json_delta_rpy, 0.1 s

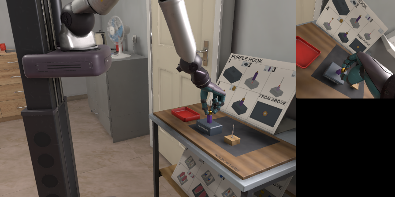R 544 -5 101, 0 0 -100, 91 42 0, 18, tips 15 30 124, 24 63 125, 6 63 125, -10 40 66, -21 39 60. Base. Camera 274 -898 461, 3 95 -32, 100 -4 -3

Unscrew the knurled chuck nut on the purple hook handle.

{"arm": {"rotation": {"roll": 0.1, "pitch": 0.0, "yaw": 0.4}, "grip": 0.10, "index": {"index_x": 0.0, "index_y": -1.1, "index_z": 0.1}, "middle": {"middle_x": 0.0, "middle_y": -1.9, "middle_z": 0.1}}}
